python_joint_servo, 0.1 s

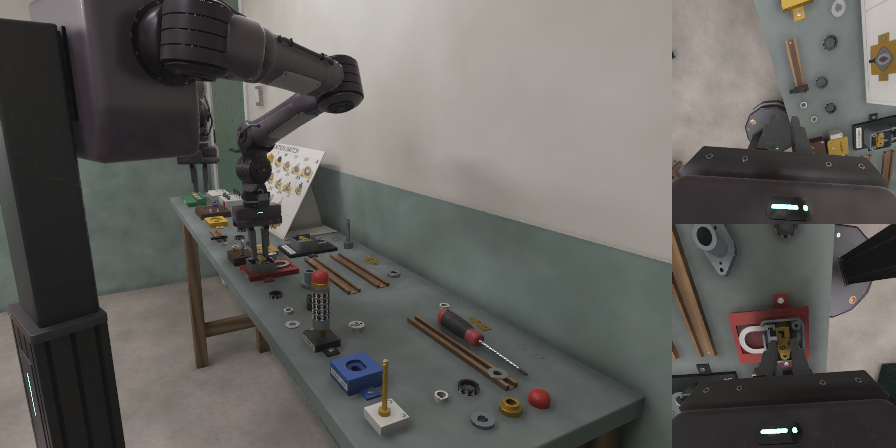R joints 81 1 -113 93 -70 -10 111, 346 37 51, -2 -5 -100, -95 32 0, 18. L joints 97 80 -107 117 -80 -4 -3, 381 362 171, 0 0 -100, 77 -64 0, 18. Torso joints 851. Base. Camera -292 -858 411, 69 68 -26, 70 -71 -1
right.servo_j([1.409, 0.025, -1.967, 1.623, -1.227, -0.169, 1.932])
right.gripper.move(0.018)
left.servo_j([1.691, 1.392, -1.862, 2.039, -1.402, -0.064, -0.059])
left.gripper.move(0.018)
torso.move(0.851)
base.move(0.000, 0.000, 0.000)

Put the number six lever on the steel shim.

right.servo_j([1.402, 0.023, -1.972, 1.614, -1.221, -0.173, 1.926])
right.gripper.move(0.013)
